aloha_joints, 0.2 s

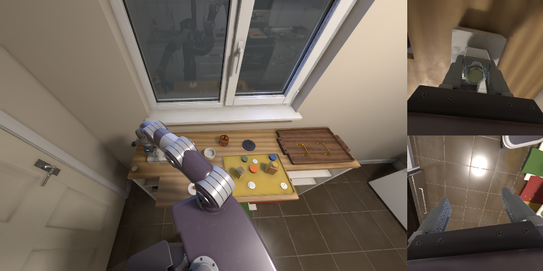R joints 60 24 26 104 0 26 -60, 237 -498 1083, 0 0 -100, 0 100 0, 94. L joints 114 79 8 49 0 44 -136, -155 675 923, 0 0 -100, 37 93 1, 41. Torso joints 888. Base. Head 67 52. Camera -31 70 1757, 25 57 -78, 92 -40 0
[1.988, 1.378, 0.133, 0.858, 0.006, 0.769, -2.372, 0.44, 1.050, 0.411, 0.451, 1.820, -0.001, 0.461, -1.049, 1.00, 0.888, 0.000, 0.000, 0.000, 1.161, 0.901]

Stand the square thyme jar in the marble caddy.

[1.989, 1.379, 0.134, 0.859, 0.007, 0.767, -2.373, 0.60, 1.049, 0.410, 0.451, 1.820, -0.001, 0.461, -1.048, 1.00, 0.888, 0.000, 0.000, 0.000, 1.159, 0.901]
